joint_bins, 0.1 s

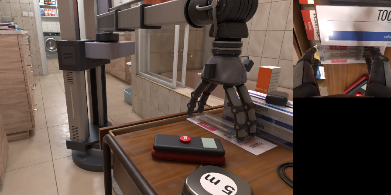R joints 48 253 236 0 -90 -6, 697 -720 653, 0 0 -100, 74 -67 0, 126, tips 18 -74 147, 18 74 147, -18 74 147, -18 -74 147. Torso joints 569. Camera 665 -1194 844, -27 91 -30, 96 29 1

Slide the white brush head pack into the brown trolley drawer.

128 128 128 128 128 128 255 128 129 128 128 127 128 128 127 128 128 129 128 128
